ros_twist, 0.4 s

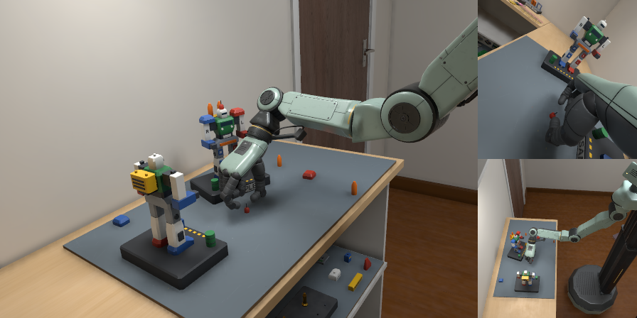R 681 79 27, 1 7 -100, 20 98 7, 20, tips 23 29 129, 23 83 130, 8 52 89, -13 48 80. Base. Camera 137 724 476, 61 -71 -36, -78 -62 -8

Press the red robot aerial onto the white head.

twist: {linear: {x: -0.002, y: 0.000, z: -0.050}, angular: {x: 0.00, y: 0.00, z: 0.00}}
gripper: {position: 0.013}
thumb: {thumb_x: -0.002, thumb_y: 0.005, thumb_z: 0.000}
index: {index_x: 0.000, index_y: -0.016, index_z: 0.000}
middle: {middle_x: 0.000, middle_y: 0.000, middle_z: 0.000}
ring: {ring_x: 0.000, ring_y: 0.000, ring_z: 0.000}
cmd_vel: {linear: {x: 0.000, y: 0.000}, angular: {z: 0.000}}
